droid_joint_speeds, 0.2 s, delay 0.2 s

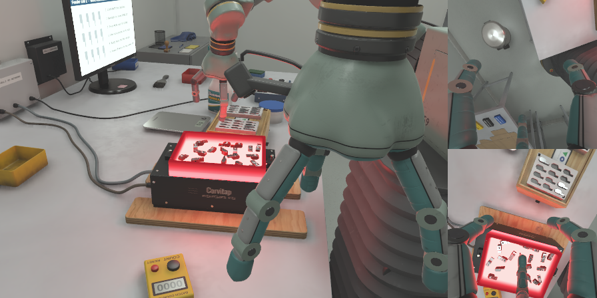R joints 124 30 -128 96 -102 95 41, 528 -248 214, 5 -24 -97, -95 27 -12, 98, tips 0 -62 147, 47 27 147, -48 27 147. L joints 136 65 -110 105 -117 135 -101, 399 390 326, 0 0 -100, 0 -100 0, 142, tips 0 82 147, 71 -41 147, -71 -41 147. Torso joints 310. Base. Camera 477 626 517, 4 -89 -45, -100 -5 2

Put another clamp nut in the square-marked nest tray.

[0.04, -0.02, 0.07, -0.04, 0.10, 0.04, -0.18, 0.53, 0.000, 0.030, 0.000, -0.029, -0.017, 0.000, 0.029, -0.017, 0.000, 0.00, 0.00, 0.00, 0.00, 0.00, 0.00, 0.00, 0.00, 0.000, 0.000, 0.000, 0.000, 0.000, 0.000, 0.000, 0.000, 0.000, 0.000, 0.000, 0.000, 0.00]
